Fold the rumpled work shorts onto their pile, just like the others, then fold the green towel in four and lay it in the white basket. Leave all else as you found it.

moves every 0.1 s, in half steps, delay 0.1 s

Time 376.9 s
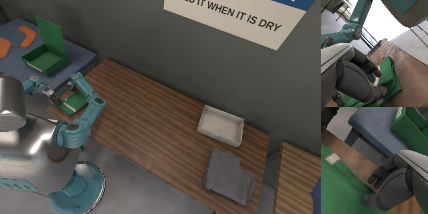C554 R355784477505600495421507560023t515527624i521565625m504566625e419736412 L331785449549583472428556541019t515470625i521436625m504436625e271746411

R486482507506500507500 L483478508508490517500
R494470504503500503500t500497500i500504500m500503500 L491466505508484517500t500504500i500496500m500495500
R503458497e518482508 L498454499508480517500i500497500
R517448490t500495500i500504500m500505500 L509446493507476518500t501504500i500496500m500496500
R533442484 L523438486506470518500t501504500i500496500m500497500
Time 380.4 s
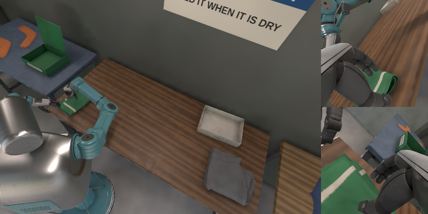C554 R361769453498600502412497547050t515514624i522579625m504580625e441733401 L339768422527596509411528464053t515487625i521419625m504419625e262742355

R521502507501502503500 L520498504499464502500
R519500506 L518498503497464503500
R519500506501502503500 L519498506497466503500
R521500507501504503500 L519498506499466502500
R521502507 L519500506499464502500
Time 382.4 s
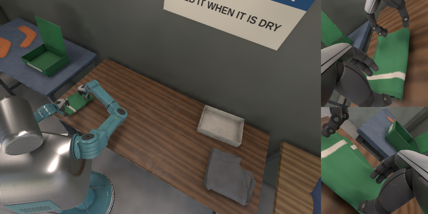C554 R381775460492600505416491554050t515514624i522579625m504580625e455738396 L357774428500599515508515401053t515487625i521419625m504419625e299759366

R517516507 L515520506496468500500
R517516507 L515520506496468500500
R517516507500502500500 L513520505496470500500
R511510505 L508512501497480501500
hold
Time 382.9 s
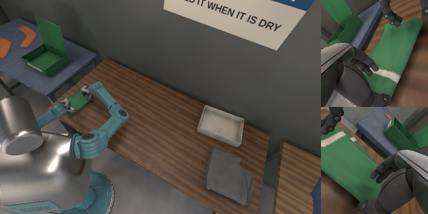C554 R385779462491599506418490556050t515514624i522579625m504580625e457739394 L360779429496599510537511408053t515487625i521419625m504419625e312760367

R500500500 L500500500
hold
hold
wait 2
L498500504
hold
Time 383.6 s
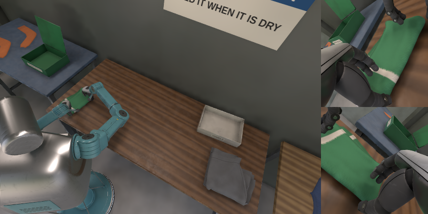C554 R386780462491599506418490556050t515514624i522579625m504580625e458740394 L361780429496599510540511409053t515487625i521419625m504419625e313760367

hold
hold
R500512500502500501500 L501512498t500499500i500501500m500501500
R501526498501500503500 L501526498502500501500e494504493
R502534494503500503500 L501534498504500502500e491506490
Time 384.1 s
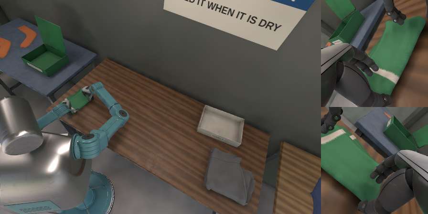C554 R386780462491599506418489556050t515514624i522579625m504580625e458740394 L360781430496599510540511409053t515487625i521419625m504419625e313761367

R502532494503500503500 L501532498506500502500
R503524497 L501524498
R503518499 L500518500
R500516500 L500516500
R500514500t500502500i500498500m500498500 L500514500t500498500i500502500m500502500
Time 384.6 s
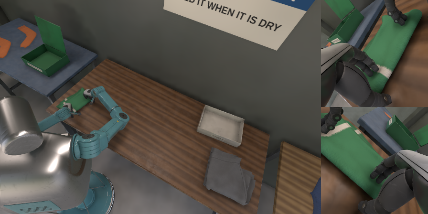C554 R386787462489599508418487556050t515514624i522579625m504580625e458743391 L360788430494599513540514409051t515486625i521420625m504420625e312762364

R497510501500500500500t501506500i499497500 L499510502t500493499i500504500
R497508503t500503500i500498500 L498506504500500500500t500498500i500502500
R497506503501500503500t500505500i500497500m500498500 L498506504502500501500t500495499i500504500
Rt501515497i500490498m501495499 L498506504t501485498i500511499m501505500
R497506501t500502500i500498500m500497500 L498506504502500501500t500498500i500504500m500504501
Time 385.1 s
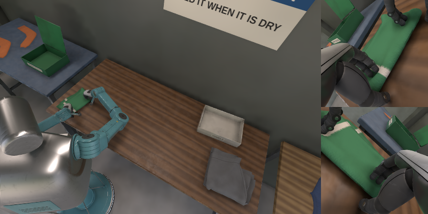C554 R386789462488599509418485555043t515518624i521576625m504577625e457744391 L360789430494599514540515410045t515482624i521422625m504423625e312763364

R497506503500500500500t501508499i500493500m500496500 L498504506t500493499i500506499m500503500
R498506504501500503500t499495501i500500501m500500501 L498506504502500501500t499504501i500501500m500500501
R499506502501500503500t500499501i500498501m500497501 L498506504t500499500i500502500m500501500
R497506501501500503500t500502500i500498500m500499501 L498506504502500501500t501487497i499510498m500504499
R497506503501500503500t501513497i499492498m500496499 L498504506502500501500t500498501i500503501m500503501
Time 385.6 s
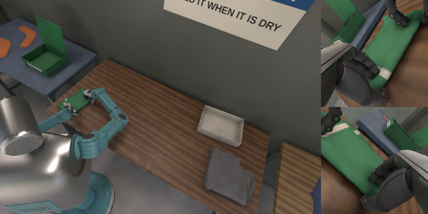C554 R385789463485598511419482555032t515524624i521570625m504572625e457745390 L360789431493598517540518410033t515476624i521428625m504427624e312763364

R497506503501500503500t500502500i500499500m500497500 L498506504503500503500i500503501m500503501
R497506503503500503500t500507499i500494499m500498500 L498504504503500503500t499504502i500502501m500503502
R498506504503500503500t501519494i500486496m500493499 L498506504504500502500m500501501
R498506504502500505500t504534485i499477491m501489496 L498506506504500502500t501483495i500511497m501505499
R499506502502500505500t504532485i499477491m501488496 L498506504506500502500t503469488i499520493m501509496
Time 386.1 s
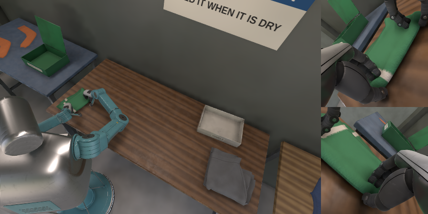C554 R384789463482597513419477554019t516532623i521565624m504568624e457746390 L359789432491597521539523411025t515473625i521433625m504432625e311763364

R499508502502500505500i499478492 L498506504506500502500t504463482i499524490m501512495
R499506502504500506500t502524488m500491498 L499506502507500503500t503473486i499521491
R497506501506500507500t502525488i498479492 L499506502507500503500
R497508501505500509500t501526487i497478491m500491497 L499506502509500504500t503475487m500509497
R497508501507500509500t501528486m500490497 L497504503511500505500i499521492m500510497
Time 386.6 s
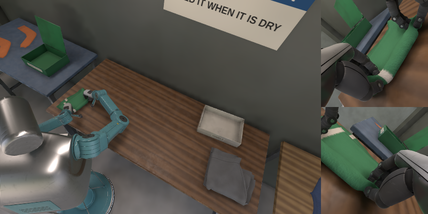C554 R383788464476596517421470553004t519541621i524559624m505561623e458747388 L359789433488596527539530413005t516458620i521439624m505437623e311763363

R497508501508500512500i495477490m500490496 L497504503512500507500t503474487i499522491
R499508502509500515500t503528485 L497506503514500508500m500511496
R501508503508500512500t504529485i501475489m501489496 L499506502515500506500t504473486i500523490
R499508502507500509500 L497506501513500505500i501524490m501511496
R499506502504502506500
